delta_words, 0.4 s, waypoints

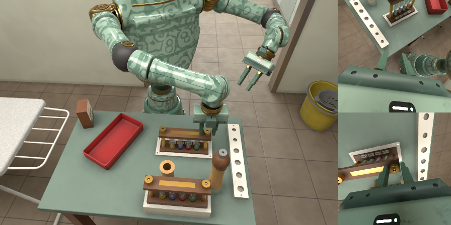R 118 675 505, 0 100 0, 100 0 -6, 33. L 283 635 702, -50 77 -41, -63 0 77, 33. Base. Camera 808, -2 75 66, 100 3 0

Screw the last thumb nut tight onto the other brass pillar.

R near 1 ccw 13 close 8 L right 0 B500500500
